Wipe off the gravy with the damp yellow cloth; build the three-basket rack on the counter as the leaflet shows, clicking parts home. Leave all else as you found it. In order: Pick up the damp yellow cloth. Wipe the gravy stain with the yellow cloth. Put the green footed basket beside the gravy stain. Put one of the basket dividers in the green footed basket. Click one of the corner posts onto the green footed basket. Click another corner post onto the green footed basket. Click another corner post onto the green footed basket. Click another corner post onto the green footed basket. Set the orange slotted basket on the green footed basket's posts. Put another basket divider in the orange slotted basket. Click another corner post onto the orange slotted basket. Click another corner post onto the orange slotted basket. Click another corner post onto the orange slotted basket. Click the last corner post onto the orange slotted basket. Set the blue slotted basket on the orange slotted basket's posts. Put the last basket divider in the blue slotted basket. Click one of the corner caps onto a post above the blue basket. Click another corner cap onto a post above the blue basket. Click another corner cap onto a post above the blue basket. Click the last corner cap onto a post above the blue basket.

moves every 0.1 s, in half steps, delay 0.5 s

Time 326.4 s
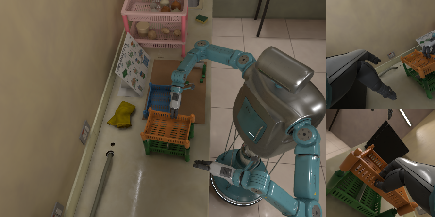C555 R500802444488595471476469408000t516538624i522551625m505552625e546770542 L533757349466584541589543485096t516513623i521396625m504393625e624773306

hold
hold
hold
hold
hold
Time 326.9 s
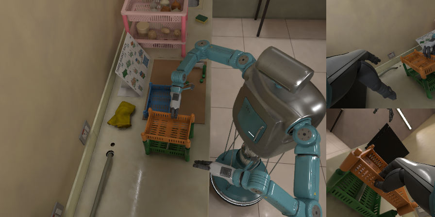C555 R500802444487595470479468408000t516538624i522551625m505552625e547770542 L533757349466584541589543485096t516513623i521396625m504393625e624773306

hold
hold
hold
hold
hold
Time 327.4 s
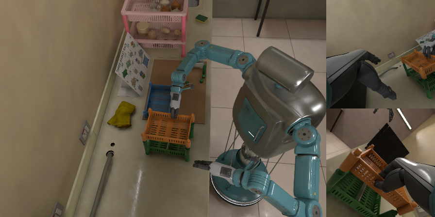C555 R500802444487595470479468408000t516538624i522551625m505552625e547770542 L533757349466584541589543485096t516513623i521396625m504393625e624773306

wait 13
R500502500498500500500
R500506500496502500500
R500510500
R502512500498502500500
R500512500
R500510500
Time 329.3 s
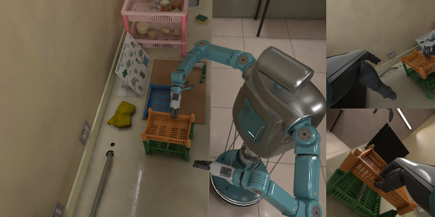C555 R500802444487594470479468408000t516538624i522551625m505552625e547770542 L533757349466584541589543485096t516513623i521396625m504393625e624773306

R500510500
R500510500
R500512500
R502512500
R500510500
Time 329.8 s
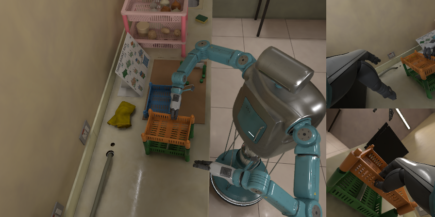C555 R500805444487594469478466409000t516538624i522551625m505552625e547771543 L533757349466584541589543485096t516513623i521396625m504393625e624773306

hold
R500506502
hold
hold
hold
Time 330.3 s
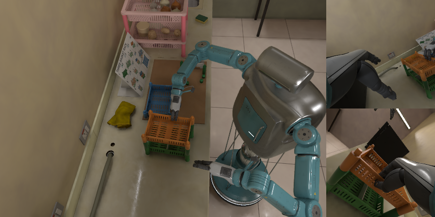C555 R500808444487594468478466409000t516538624i522551625m505552625e548772542 L533757349466584541589543485096t516513623i521396625m504393625e624773306

R500506500
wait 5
R500502500t501512496i498491496m500494497
R500500500t501505499i499497499m500498499
Rt500499500i501500500m500501500
R500500500t500499500i501501500m500501500
Rt500498500i500502500m500502500
Rt500498500i500502500m500502500
Rt500495500i500506500m500506500
Rt500489500i500513500m500512500
Rt500489501i499514500m500513500
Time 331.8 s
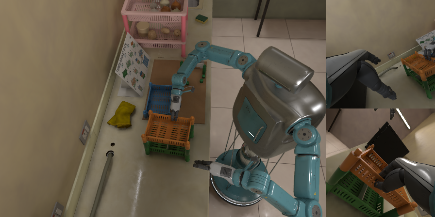C555 R500808444487594468478466409000t516537624i522552626m505553626e548772542 L533757349466584541589543485096t516513623i521396625m504393625e624773306

Rt499494501m499509500
Rt499499500i499504500
hold
hold
hold
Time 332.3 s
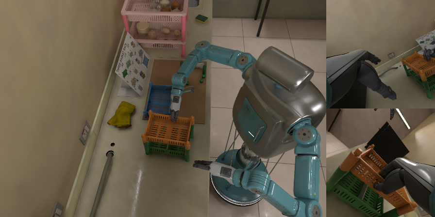C555 R500808444487594468478466409013t516531624i522559626m505560626e548772542 L533757349466584541589543485096t516513623i521396625m504393625e624773306

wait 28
R500480500
R500456502
R497438512500506498500
R495436525502514498500
R491458545504524500500
R490486564504532498500t500503500i500496500m500496500
